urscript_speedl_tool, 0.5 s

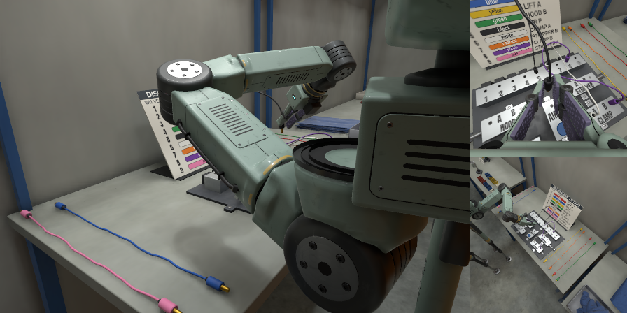R 143 175 877, -34 67 66, 88 -2 48, 15. Base. Camera 362, -1 31 95, 100 2 0

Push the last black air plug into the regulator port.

speedl(in_tool([-0.105, 0.019, 0.054, 0.02, 0.22, -0.04]), a=5)
rq_move(255)
set_base([0.000, 0.000, 0.000])
